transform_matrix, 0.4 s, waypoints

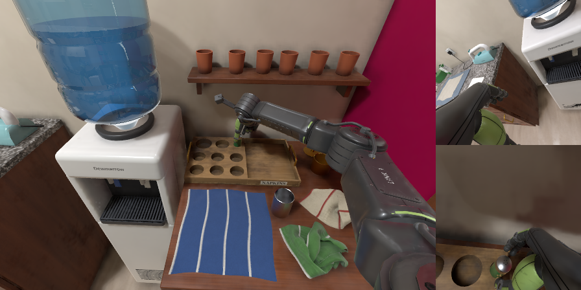R 646 -428 82, 17 12 -98, 58 -81 0, 49, tips 15 15 124, 24 79 126, 6 79 126, -10 40 66, -22 39 59. L 427 283 255, 0 0 -100, -100 0 0, 96, tips 15 12 123, 21 -106 124, 4 -106 125, -13 -107 122, -28 -104 102. Base. Head -28 38. Camera 99 -41 554, 69 -37 -62, -47 -88 0
right matrix: 0.792 0.585 0.175 0.646 0.572 -0.811 0.122 -0.428 0.213 0.003 -0.977 0.082; gripper: 0.049; thumb: 0.015 0.015 0.124; index: 0.024 0.079 0.126; middle: 0.006 0.079 0.126; ring: -0.010 0.040 0.066; little: -0.022 0.039 0.059
left matrix: 0.000 -1.000 -0.002 0.427 -1.000 0.000 -0.001 0.283 0.001 0.002 -1.000 0.255; gripper: 0.096; thumb: 0.015 0.012 0.123; index: 0.021 -0.106 0.124; middle: 0.004 -0.106 0.125; ring: -0.013 -0.107 0.122; little: -0.028 -0.104 0.102
base: 0.000 0.000 0.000
head: -0.488 0.665

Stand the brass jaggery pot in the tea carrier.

right matrix: 0.824 0.532 0.193 0.620 0.520 -0.847 0.113 -0.438 0.224 0.007 -0.975 0.109; gripper: 0.058; thumb: 0.015 0.011 0.124; index: 0.024 0.083 0.126; middle: 0.006 0.083 0.126; little: -0.021 0.039 0.060
left matrix: 0.000 -1.000 -0.002 0.427 -1.000 0.000 -0.002 0.284 0.002 0.002 -1.000 0.255
head: -0.488 0.666
